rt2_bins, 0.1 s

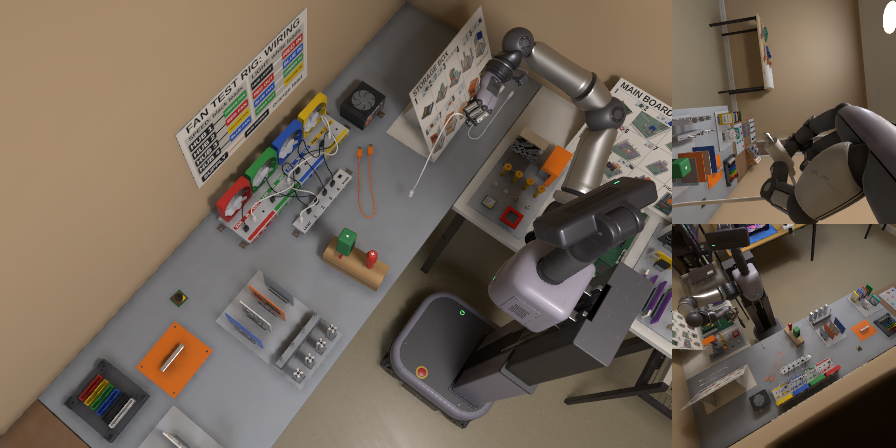R 407 -171 1327, 33 51 -79, -46 82 34, 0, tips 15 34 89, 15 51 90, 5 38 52, -8 37 47. Base. Camera 265 605 2443, 18 -32 -93, -80 -60 5

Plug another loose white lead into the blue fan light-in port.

0 127 126 118 121 132 127 255 128 128 128 128 128 128 128 128 128 128 128 128 128 128 128
